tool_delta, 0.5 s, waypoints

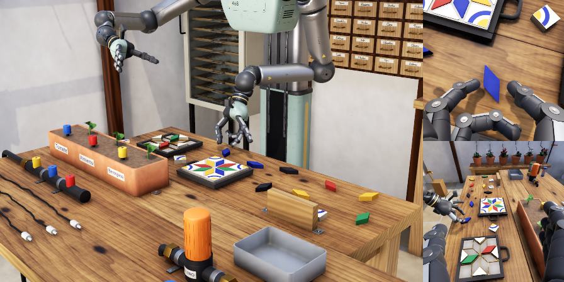R -274 329 1883, 60 31 -73, -76 -7 -65, 126, tips 0 -75 145, 23 74 147, 0 74 147, -23 74 147. L 42 598 1768, -32 81 -49, -83 1 56, 36, tips 0 28 145, 23 -103 128, 0 -26 146, -23 22 98. Base. Camera 646, -1 32 95, 100 2 0

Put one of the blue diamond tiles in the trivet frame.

R500500500500500500500 L488499522500500499499t500500500i500500500m500500500r500500500 B500500500
